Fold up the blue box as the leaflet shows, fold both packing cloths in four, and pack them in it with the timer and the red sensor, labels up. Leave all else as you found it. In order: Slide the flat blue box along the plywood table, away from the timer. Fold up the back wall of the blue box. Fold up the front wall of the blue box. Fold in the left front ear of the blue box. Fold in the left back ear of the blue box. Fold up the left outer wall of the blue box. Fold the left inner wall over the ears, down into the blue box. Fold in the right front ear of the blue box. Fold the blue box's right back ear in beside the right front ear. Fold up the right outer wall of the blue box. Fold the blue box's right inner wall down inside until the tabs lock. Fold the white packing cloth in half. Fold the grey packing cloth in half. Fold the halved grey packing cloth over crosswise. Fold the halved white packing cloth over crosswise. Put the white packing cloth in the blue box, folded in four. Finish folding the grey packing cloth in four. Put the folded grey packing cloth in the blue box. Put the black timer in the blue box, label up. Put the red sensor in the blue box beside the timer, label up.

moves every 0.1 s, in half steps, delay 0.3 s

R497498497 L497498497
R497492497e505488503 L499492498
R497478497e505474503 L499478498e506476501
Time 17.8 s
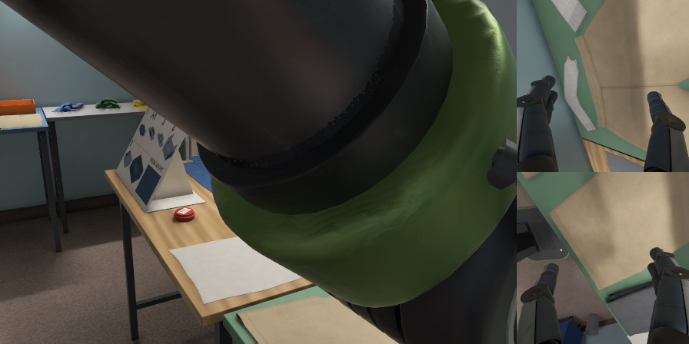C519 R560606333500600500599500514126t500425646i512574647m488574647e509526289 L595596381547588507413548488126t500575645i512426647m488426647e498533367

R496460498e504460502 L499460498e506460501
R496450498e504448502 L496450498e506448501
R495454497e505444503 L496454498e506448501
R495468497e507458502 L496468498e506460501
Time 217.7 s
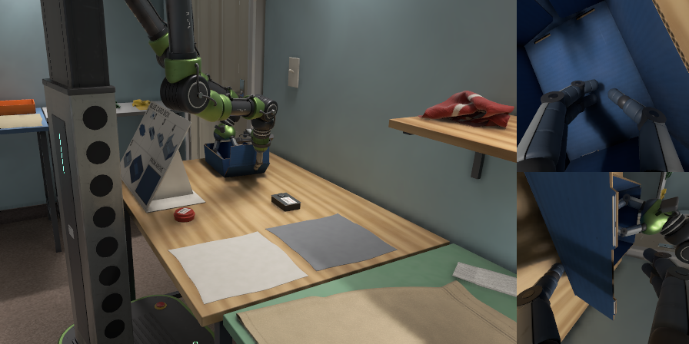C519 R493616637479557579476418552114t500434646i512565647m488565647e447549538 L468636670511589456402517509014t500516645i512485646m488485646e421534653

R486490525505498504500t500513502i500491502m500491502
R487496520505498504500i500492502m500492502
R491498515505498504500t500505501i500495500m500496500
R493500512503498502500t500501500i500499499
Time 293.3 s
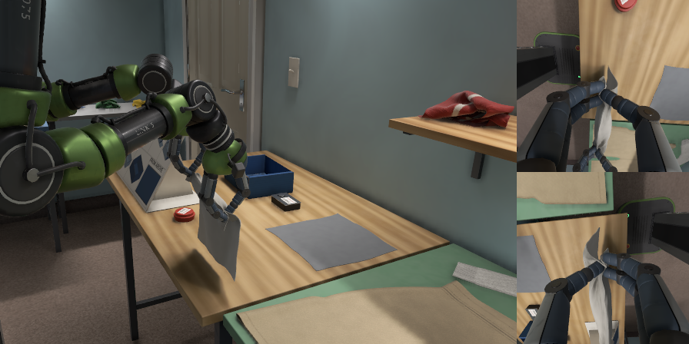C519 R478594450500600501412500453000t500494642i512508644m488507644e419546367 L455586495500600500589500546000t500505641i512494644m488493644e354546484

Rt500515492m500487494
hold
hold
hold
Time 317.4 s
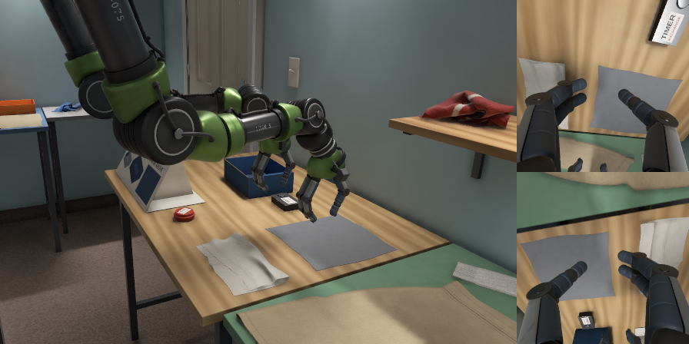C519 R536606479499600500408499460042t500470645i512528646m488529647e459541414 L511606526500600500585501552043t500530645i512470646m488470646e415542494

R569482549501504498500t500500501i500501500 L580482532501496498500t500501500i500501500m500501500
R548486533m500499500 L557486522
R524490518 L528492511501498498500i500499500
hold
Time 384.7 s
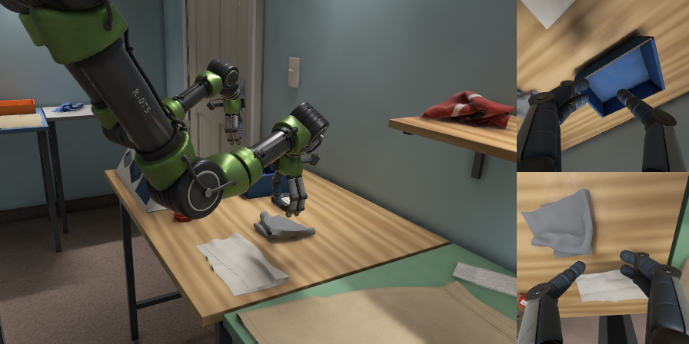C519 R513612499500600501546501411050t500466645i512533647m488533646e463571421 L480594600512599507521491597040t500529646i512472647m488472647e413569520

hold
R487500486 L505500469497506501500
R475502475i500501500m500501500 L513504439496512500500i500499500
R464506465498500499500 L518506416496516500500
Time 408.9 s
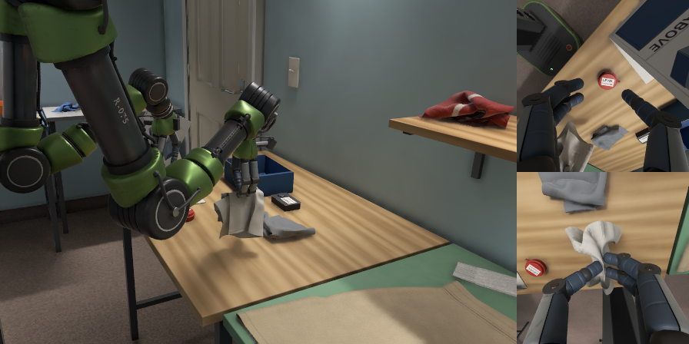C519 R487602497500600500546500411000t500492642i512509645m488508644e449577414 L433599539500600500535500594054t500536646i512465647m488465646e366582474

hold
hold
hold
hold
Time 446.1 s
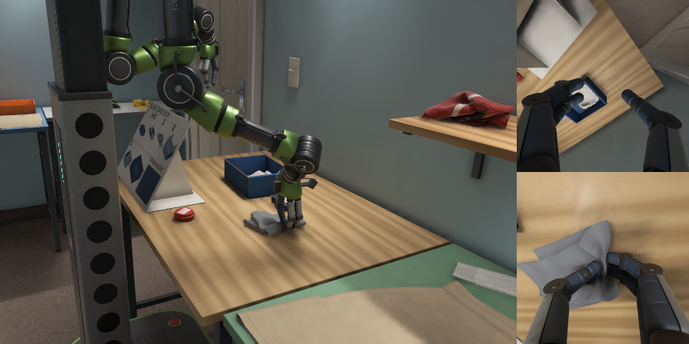C519 R517637525498600503545503411008t500488644i512514646m488513646e450540505 L452557656500600500535500594054t500536646i512465647m488465646e385539592

R494500506t500486502i500509501m500509501
R496500507i500505500m500505500
R496502507498500499500t500485501i500508500m500508500
R495502509i500504500m500504500
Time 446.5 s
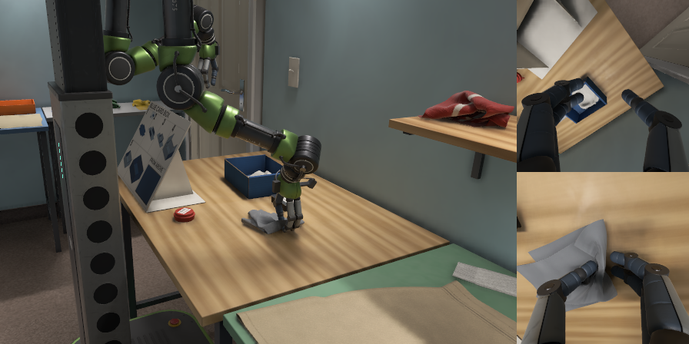C519 R516637525498600502545503411022t500481644i512520646m488520646e449540505 L452557656500600500535500594054t500536646i512465647m488465646e385539592

R493502508t500487500i500506500m500506500
R493502508t500489500i500505500m500505500
R494502506t500490500i500505500m500506500
R494502506t500491500i500506500m500506500
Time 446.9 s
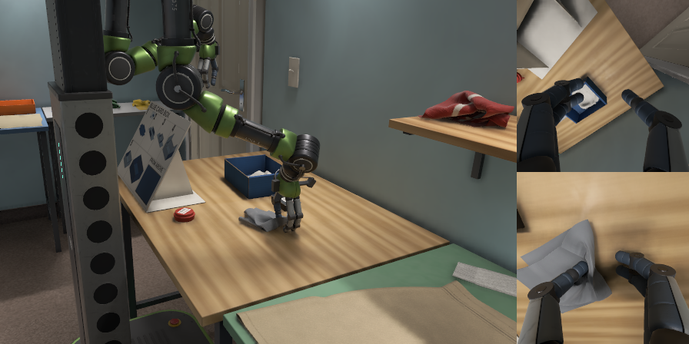C519 R516637527499600502545502411043t500467645i512527647m488527647e449540505 L452557656500600500535500594054t500536646i512465647m488465646e385539592

R494500506498500499500t500494500i500505500m500505500
R494500506i500506500m500506500
R495500504t500499500m500504500
R495500504t500501501i500502500m500502500
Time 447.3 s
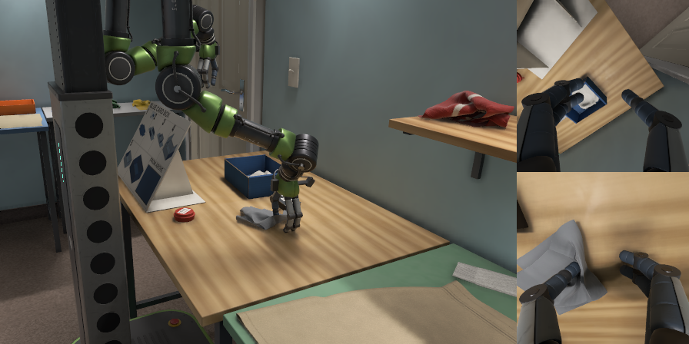C519 R515637528499600502545502411061t500456645i512534646m488534647e449540505 L452557657500600500535500594054t500536646i512465647m488465646e385539592

Rt500503501
Rt500503501i500499500m500499500
R498502499t500503500
Rt500504500
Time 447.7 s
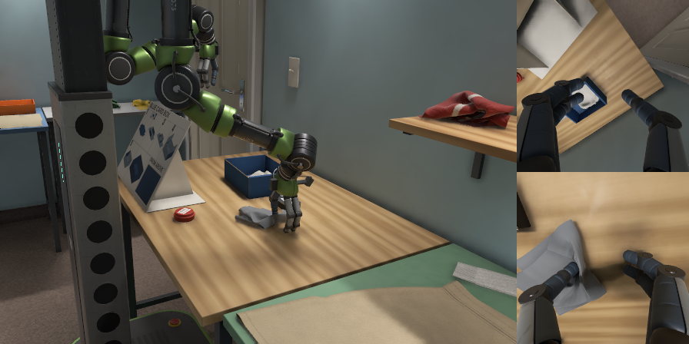C519 R515637529499600501545502411062t500458645i512537646m488537646e448540505 L452557657500600500535500594054t500536646i512465647m488465646e385539592

Rt500504500
Rt500504500
Rt500504500
Rt500504500
R499494497t500504500
R499484497t500504500
R498472499498498499500i500498500m500498500
R496462503498496499500t500500499i500499500m500499500
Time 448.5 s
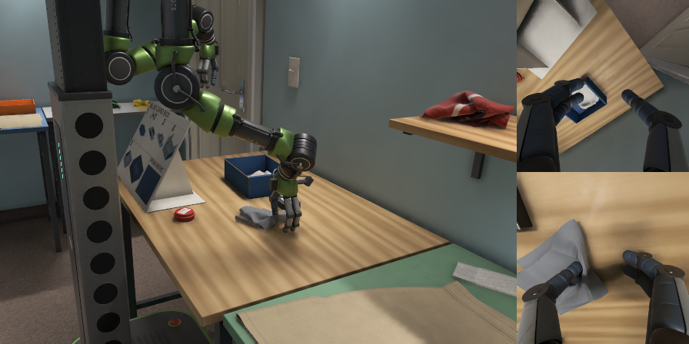C519 R515637529499600502545502411057t500462646i512536646m488536647e448540505 L452557657500600500535500594054t500536646i512465647m488465646e385539592

R494462506496492498500t500500499i500498500m500498500
R492464510496490498500t500499500i500499500m500499500
R491470513498486499500t500502500i500499500m500499500
R489476519500482500500t500507499i500495499m500495499
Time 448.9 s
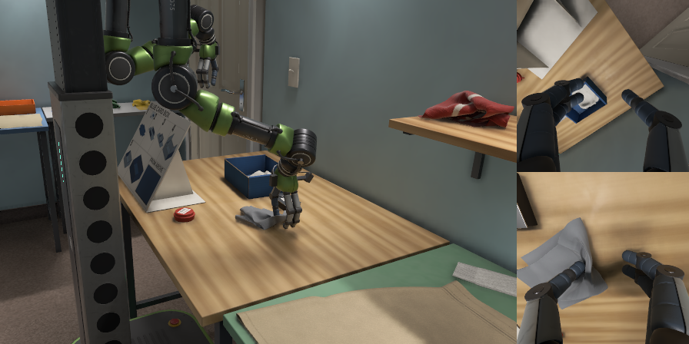C519 R515631529499600501547501412053t500465645i512535647m488535647e445540504 L452557656500600500535500594054t500536646i512465647m488465646e385539592

R487480525500480500500t500502500i500498500m500498500
R485482528500480500500t500509499i500492499m500492499
R483484532500480500500t500500501i500499500m500499500
R481488535500480500500t500506500i500495500m500495500
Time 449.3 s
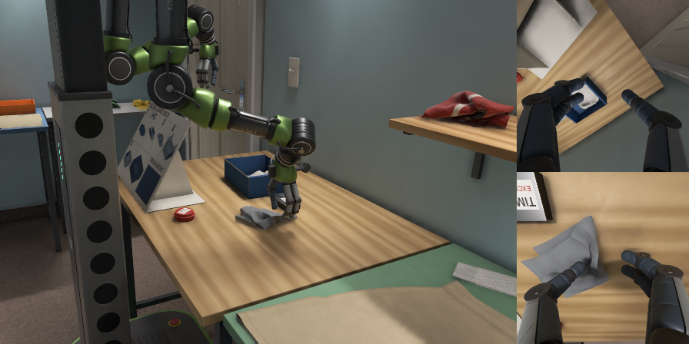C519 R513627531500600500553500415047t500468645i512532646m488532646e444540504 L452557657500600500535500594054t500536646i512465647m488465646e385539592

R481490535500480500500t500498501i500500501m500500501
R479494534502480501500
R481500531502478501500t500501500i500499500m500499500
R482510529502474501500t500506499i500496499m500496499
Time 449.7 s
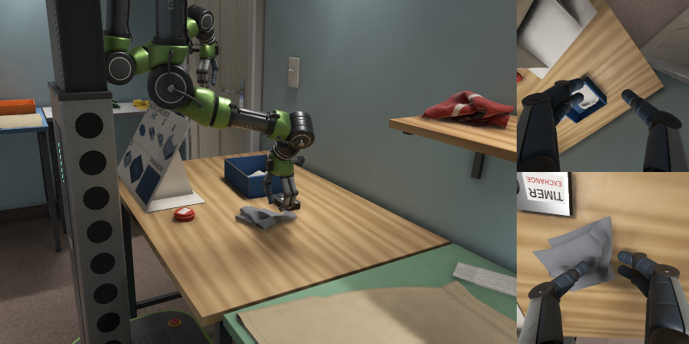C519 R511625537500600499563499422038t500473645i512528646m488528646e443540503 L452557657500600500535500594054t500536646i512465647m488465646e385539592

R486514522500476500500t500502500i500498500m500498500
Rt500499500
R495504504
hold
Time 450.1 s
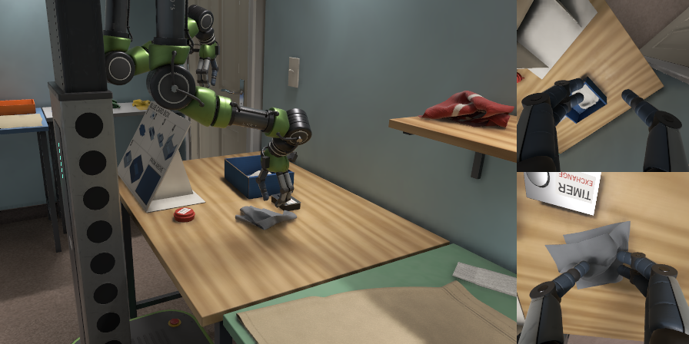C519 R508626542500600499573500432035t500475645i512526646m488526646e445540503 L452557657500600500535500594054t500536646i512465647m488465646e385539592

hold
hold
R506508497497500496500t500501500i500498500m500498500
R514520496495500493500t500509498i500493498m500493498
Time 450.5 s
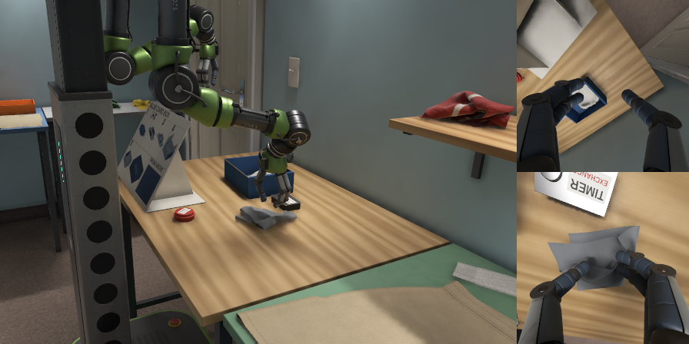C519 R507627544500600499576500435037t500472645i512527647m488527647e445540503 L452557657500600500535500594054t500536646i512465647m488465646e385539592

R513528498493500492500t500502500i500498500m500498500
R505532498495500493500t500509497i500493498m500493498
R501530498t500498501i500501501m500501501
R498528499
R498522499
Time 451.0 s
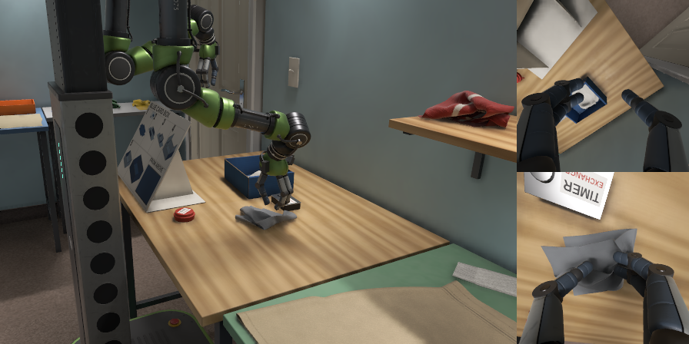C519 R509630543503600496576495435028t500477644i512523646m488523646e447540503 L452557657500600500535500594054t500536646i512465647m488465646e385539592

R500518500
R498514499
R498512499
hold
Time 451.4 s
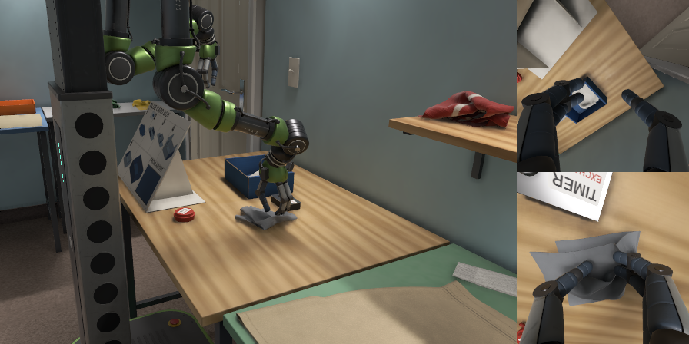C519 R509635543505600496576494435030t500476645i512523647m488523647e449540504 L452557657500600500535500594054t500536646i512465647m488465646e385539592

Rt500502500i500498500m500498500
R497504501t500505499i500495499m500495499
R496504503t500512496i500490497m500490497
R494504503498500499500t500519493i500484495m500484495
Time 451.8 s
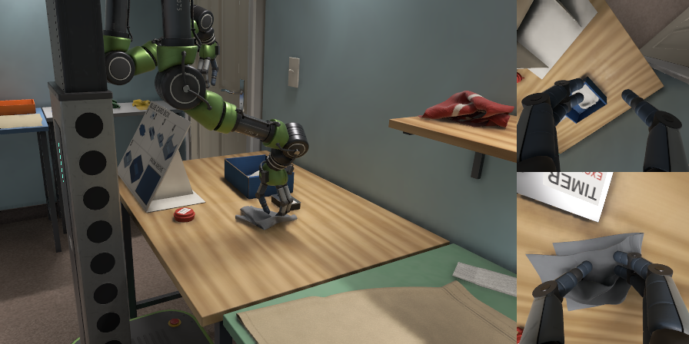C519 R509636543505600496576494435030t500476645i512523647m488523647e449540504 L452557657500600500535500594054t500536646i512465647m488465646e385539592

R494502503t500520492i500483494m500484494
R492500502497500496500t500515494i500487496m500487496
R494498503i500491497m500491497
R491498504497500496500t500509497i500491497m500491497
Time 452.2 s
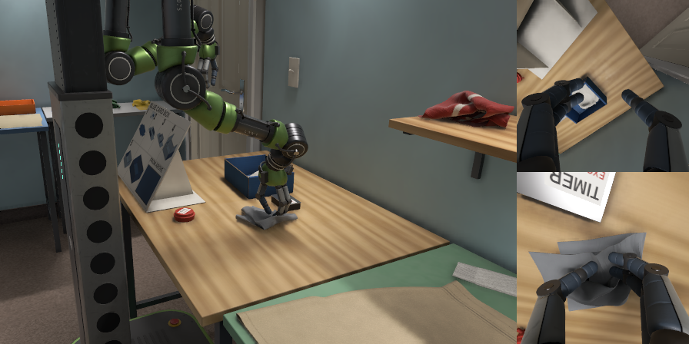C519 R509637544505600496576494435002t500491640i512511643m488510643e449540504 L452557657500600500535500594054t500536646i512465647m488465646e385539592

R493498505t500510496i500490497m500490497
R493500505
R495500502502500501500t500511495i500489496m500489496
R495500502504500505500t500512494i500488495m500489495
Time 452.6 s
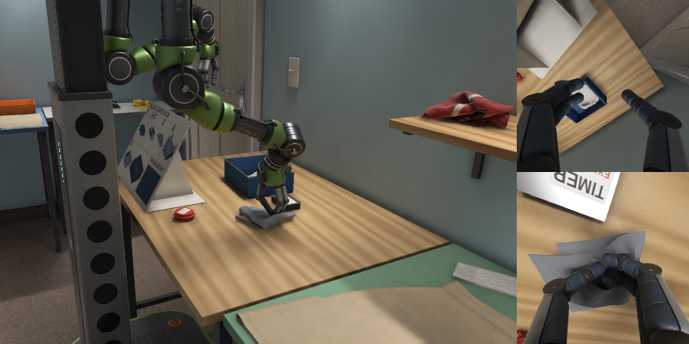C519 R508637545507600494576491435000t500495640i512508643m488507643e448540504 L452557657500600500535500594054t500536646i512465647m488465646e385539592

R495500502506500506500m500488495
R496498503505500507500t500513494
R496498503505500507500
R497500501504500505500i500488495
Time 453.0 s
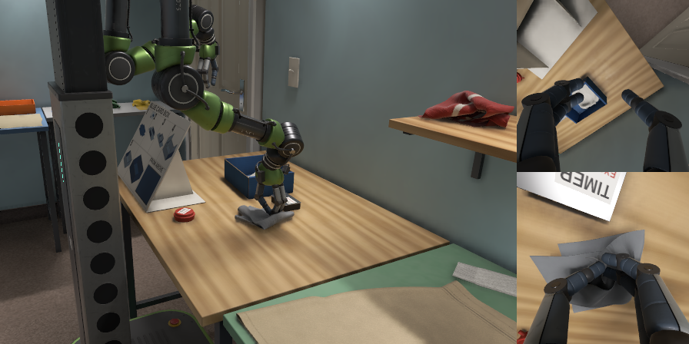C519 R507637545505600496576494435000t500495640i512507644m488507644e448540504 L452557657500600500535500594054t500536646i512465647m488465646e385539592

Ri500487494m500487494
R498500499502500501500t500513493
hold
hold
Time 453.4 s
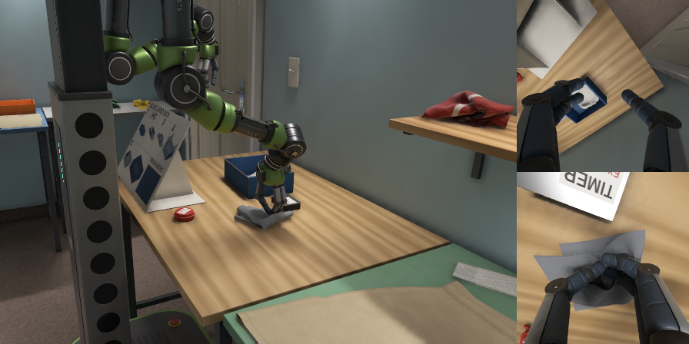C519 R506637546502600498576497435000t500495641i512507644m488507644e449540504 L452557657500600500535500594054t500536646i512465647m488465646e385539592

hold
R498496499
R498492499
R496488500
R494486503
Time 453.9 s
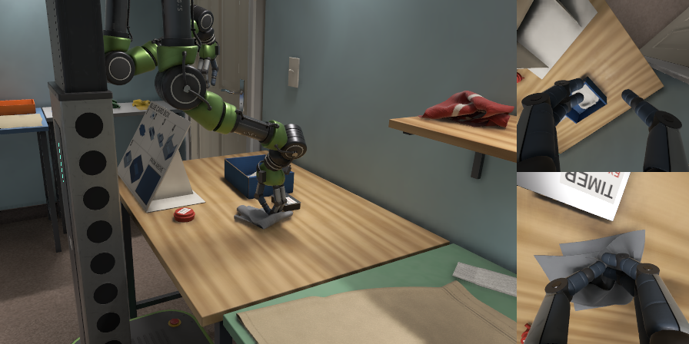C519 R506637546501600499576498435000t500495641i512507644m488507644e449540504 L452557657500600500535500594054t500536646i512465647m488465646e385539592

R490486506
R491488509
R490490510
R489494512
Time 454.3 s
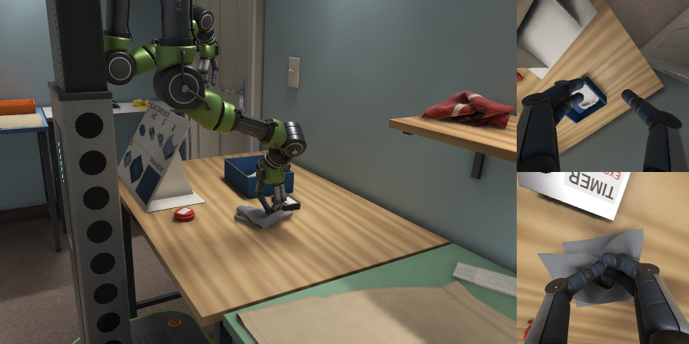C519 R505634546501600499576498435000t500495641i512507644m488507644e448540504 L452557657500600500535500594054t500536646i512465647m488465646e385539592

R486498513
R486500513
R486504513
R489506512
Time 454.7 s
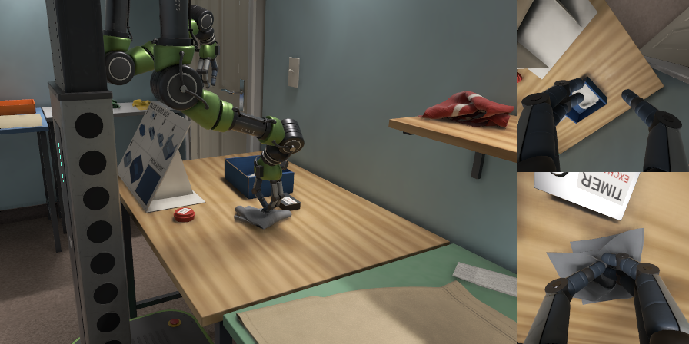C519 R504634548501600498576498435000t500495641i512507644m488507644e447540503 L452557657500600500535500594054t500536646i512465647m488465646e385539592

R488508509
R491510509
R492510507
R494508503
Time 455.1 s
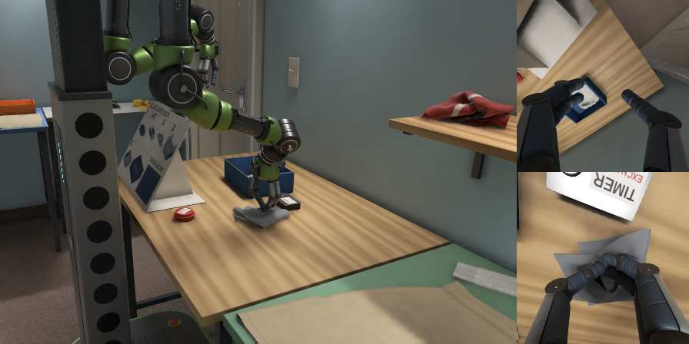C519 R502634551502600498576498435000t500495641i512507644m488507644e447540503 L452557657500600500535500594054t500536646i512465647m488465646e385539592

hold
R498502499
hold
hold
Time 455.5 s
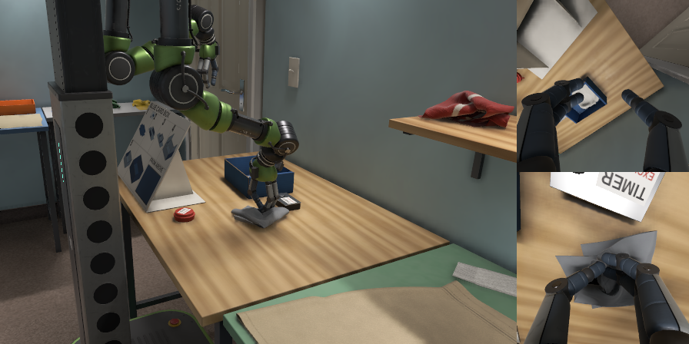C519 R501636551501600498576498435000t500495641i512507644m488507644e447540503 L452557657500600500535500594054t500536646i512465647m488465646e385539592

R498500499
hold
R497498501
R495494504
R492492507
R490494510
R490498510
R490504510
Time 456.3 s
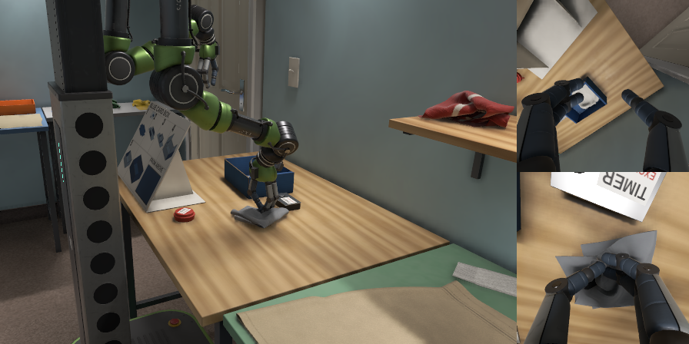C519 R501636552501600498576498435000t500495641i512507644m488507644e447540503 L452557657500600500535500594054t500536646i512465647m488465646e385539592

R492508507502500501500
R495510504
R496508503504500505500t500512494i500488495m500489495
R497504501506500506500t500511495i500489495
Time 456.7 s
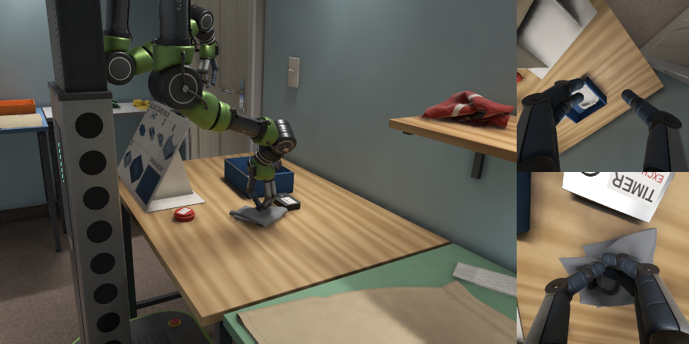C519 R499636554501600499576498435000t500495641i512507644m488507644e447540502 L452557657500600500535500594054t500536646i512465647m488465646e385539592

R496502503506500506500t500506498i500493497m500493498
R495502502t500503499i500495498m500496498
R494504503t500502500i500496499m500496499
R494504503498500499500t500497502i500501500m500501501
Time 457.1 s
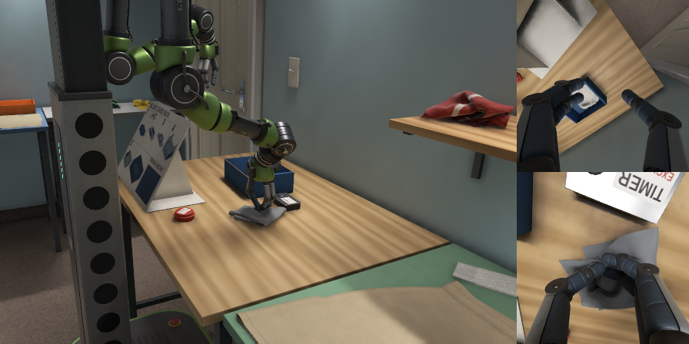C519 R499637554499600501576501435000t500495641i512507645m488507644e448540503 L452557657500600500535500594054t500536646i512465647m488465646e385539592

R491504504t500490503i500507501m500508502
R491504504t500488503i500509501m500510502
R491504504t500486503i500512502m500513502
R492504502498500499500t500489502i500512502m500513502
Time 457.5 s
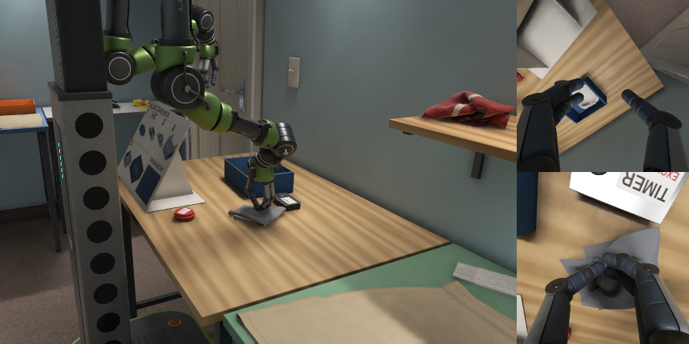C519 R498637555499600501576502435000t500493642i512508645m488507645e448540503 L452557656500600500535500594054t500536646i512465647m488465646e385539592

R492504502t500487502i500514502m500515503
R492504502t500489501i500514502m500513502
R495504502t500490501i500515502m500513502
R495504502i500513502m500511502
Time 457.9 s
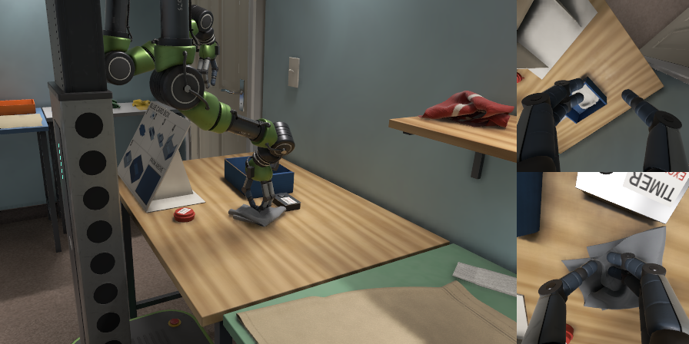C519 R497637556499600500576501435023t500478645i512517645m488519646e447540503 L452557657500600500535500594054t500536646i512465647m488465646e385539592

R496504500t500495500i500512502m500510501
Rt500503499i500501501m500500501
Rt500513497i500492499m500491499
Rt500521494i500485497m500484496
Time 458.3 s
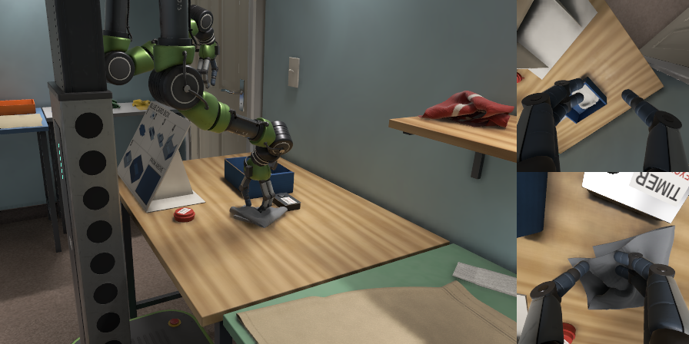C519 R496636557499600500576500435042t500469646i512527646m488528647e447540502 L452557657500600500535500594054t500536646i512465647m488465646e385539592

Rt500502500i500499500m500498500
Rt500505499i500495499m500494499
R497500501t500507498i500493499m500493499
R498496499502500501500t500506499i500496500m500495500
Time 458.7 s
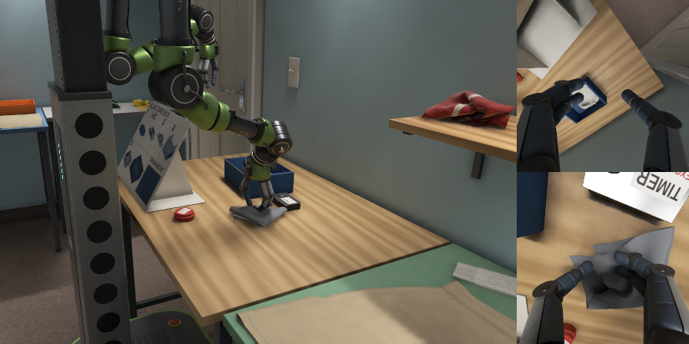C519 R496637557500600500576500435017t500484642i512518644m488518645e447540502 L452557656500600500535500594054t500536646i512465647m488465646e385539592

R498486499t500501500i500499500m500498500
R498476499t500493502i500505501m500505501
R497466501t500488503i500510502m500510502
R496460500499500497500t500487503i500510502m500511502
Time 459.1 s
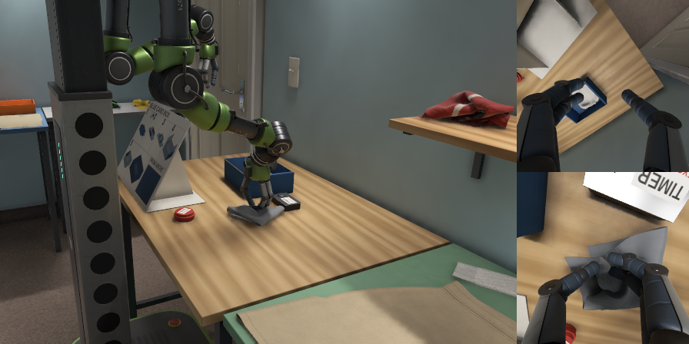C519 R496636557499600500576501435010t500488642i512514644m488514645e447540502 L452557657500600500535500594054t500536646i512465647m488465646e385539592

R502458492i500508502m500508501
R517464477t500495501
R529472464t500497500i500503500m500503500
R537478457
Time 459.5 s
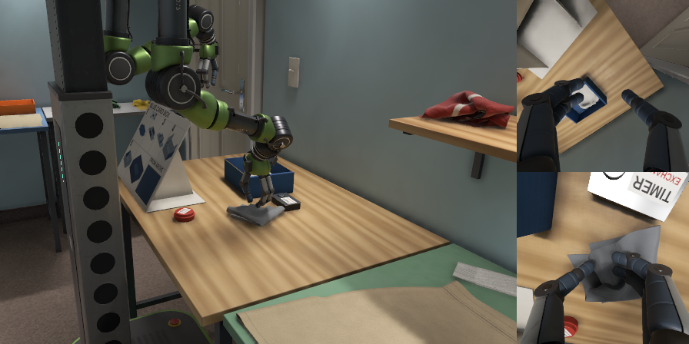C519 R496630557500600500576500435033t500474645i512525646m488525647e444540500 L452557657500600500535500594054t500536646i512465647m488465646e385539592

R538482455t500498500i500502500m500502500
R540486456m500502500
R542490457t500497500i500503500m500503500
R542496457498500499500
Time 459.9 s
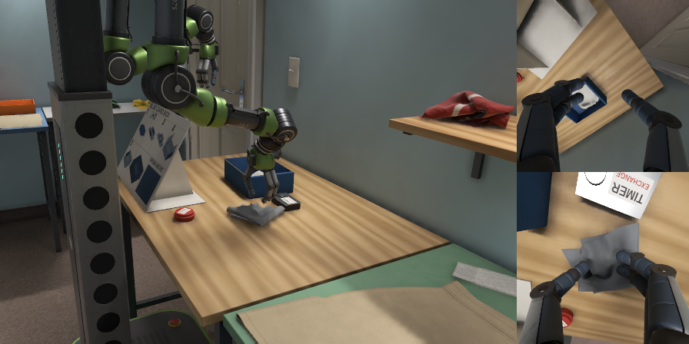C519 R501626551500600501576500435039t500471645i512528646m488527647e443540501 L452557657500600500535500594054t500536646i512465647m488465646e385539592

R544498458t500496500i500504500m500504500
R545502459
R537502466m500502500
R523502479
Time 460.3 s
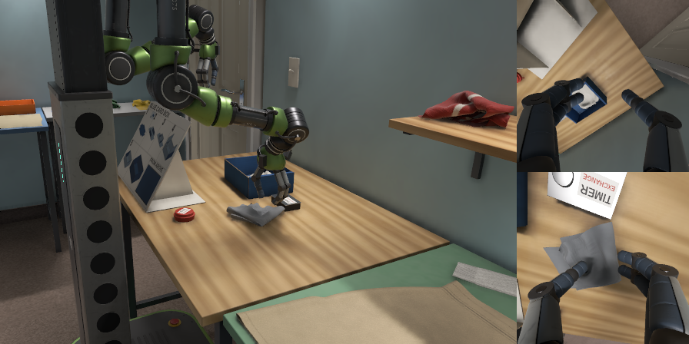C519 R508625544500600500576500435044t500469645i512530647m488530647e446540503 L452557657500600500535500594054t500536646i512465647m488465646e385539592

hold
hold
hold
hold
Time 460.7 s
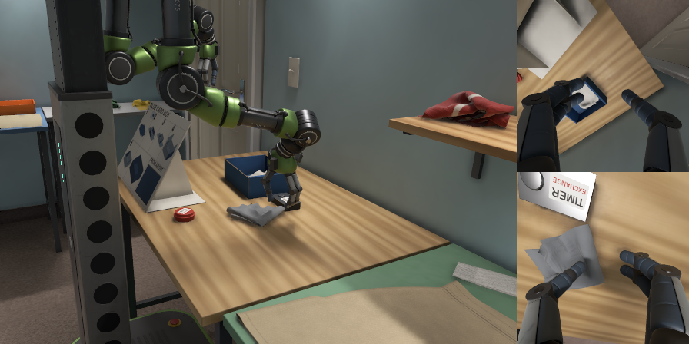C519 R514625539500600500576500435049t500466645i512532647m488532647e449540505 L452557657500600500535500594054t500536646i512465647m488465646e385539592

R484502500500494500500t500501500i500499500m500499500
R470504500500488500500t500505499i500496499m500496499
R463510500500484500500t500503500i500497500m500497500
R465514501500484500500t500505499i500496499m500496499
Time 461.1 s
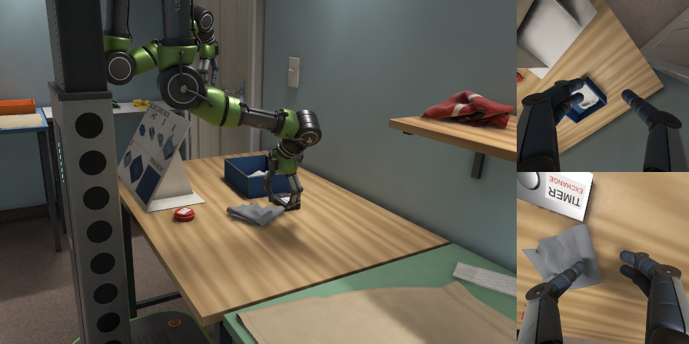C519 R513625539500600500577500436049t500466645i512532647m488532647e449540504 L452557657500600500535500594054t500536646i512465647m488465646e385539592

R472522505500488500500t500502500i500498500m500498500
R477530508t500506499i500496500m500495500
R485532506498498499500t500500501i500499501m500499501
R494532503497500496500t500505499i500496499m500496499
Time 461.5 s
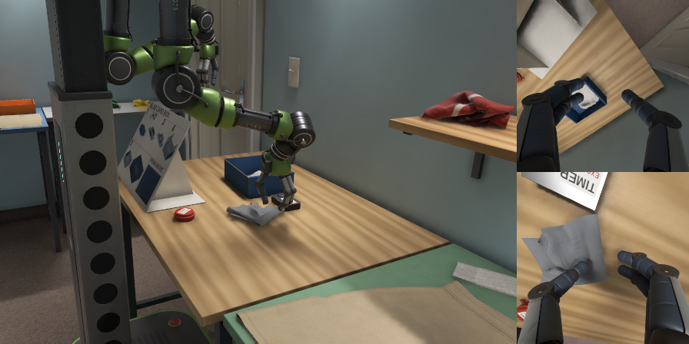C519 R508628539500600500582500443040t500471645i512528646m488528646e446540503 L452557657500600500535500594054t500536646i512465647m488465646e385539592

R497528501t500498500i500501500m500501500
R498524499t500498500
R498520499t500497501i500502501
R498516499
